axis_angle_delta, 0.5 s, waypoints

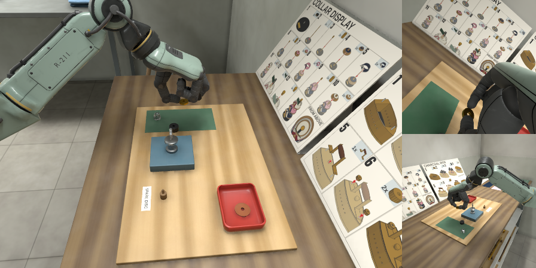R 825 207 98, 6 -1 -100, 98 -20 6, 7, tips 23 36 129, 24 71 131, 8 53 76, -14 51 68. Camera 686 -341 480, 24 72 -65, 96 -30 3

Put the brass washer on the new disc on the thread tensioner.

position: -5.0 -8.0 0.5; rotation: -0.23 0.97 -0.06 0.6; gripper: 0.0; thumb: 0.0 0.5 -0.2; index: 0.1 -0.6 -0.3; middle: 0.0 0.0 0.0; ring: 0.0 0.0 0.0
